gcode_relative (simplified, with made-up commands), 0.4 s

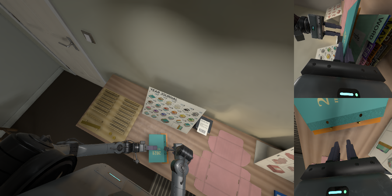R 256 -176 99, -2 4 -100, 88 47 0, 24. L 204 -46 96, 46 -87 -16, -7 14 -99, 6. Base. Head 29 68. Camera 210 27 982, 33 18 -93, 48 -88 0

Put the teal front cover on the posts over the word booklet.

T2 G91 G1 X6.7 Y-13.8 Z-5.7 A0.0 B0.0 C0.5 S4.2
